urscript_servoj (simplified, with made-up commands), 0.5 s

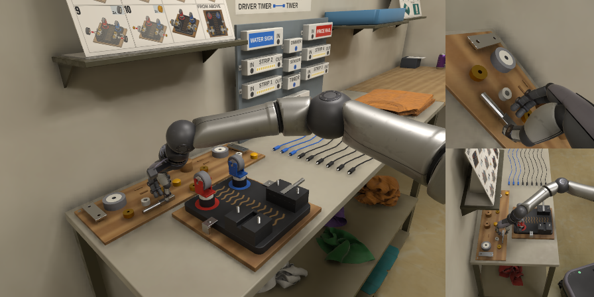R joints 100 41 69 66 -107 -55 54, 671 -257 27, 0 0 -100, 94 -34 0, 21, tips 12 22 105, 20 56 105, 6 56 106, -8 34 55. Torso joints 703. Base. Camera 250 250 426, 40 -82 -40, -91 -42 -5
servoj([1.7487, 0.7096, 1.1984, 1.1512, -1.8615, -0.9573, 0.9497])
rq_move(190)
set_thumb([0.012, 0.022, 0.105])
set_index([0.020, 0.056, 0.105])
set_middle([0.006, 0.056, 0.106])
set_ring([-0.008, 0.034, 0.055])
set_torso([0.703])
set_base([0.000, 0.000, 0.0000])

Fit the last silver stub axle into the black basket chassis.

servoj([1.7316, 0.7059, 1.1856, 1.1467, -1.8708, -0.9338, 0.9630])
rq_move(218)
set_thumb([0.013, 0.028, 0.105])
set_index([0.020, 0.051, 0.105])
set_middle([0.006, 0.050, 0.106])
